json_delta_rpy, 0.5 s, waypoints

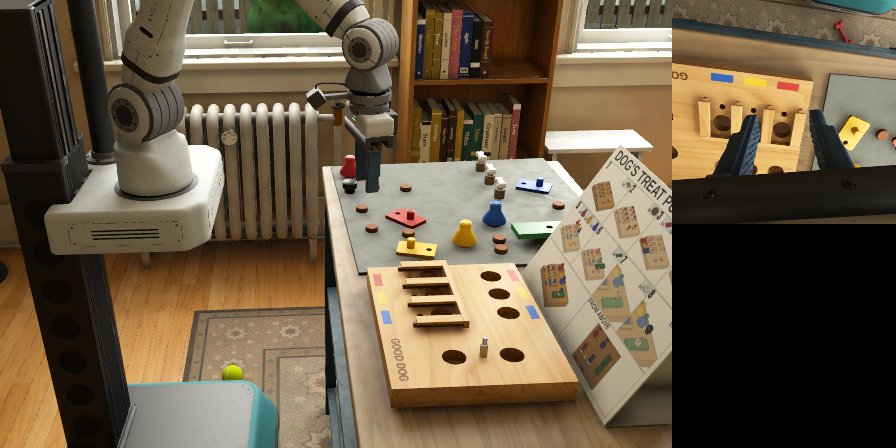R 443 -249 240, -1 0 -100, -26 97 0, 43. Base. Camera 364 -1428 751, 2 89 -45, 100 -2 0

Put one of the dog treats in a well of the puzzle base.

{"arm": {"position": {"x": 147.7, "y": 89.5, "z": -79.8}, "rotation": {"roll": 0.3, "pitch": -0.3, "yaw": 19.9}, "grip": 0.37}, "base": {"forward": 0.1, "left": 0.0, "turn_left": 0.0}}
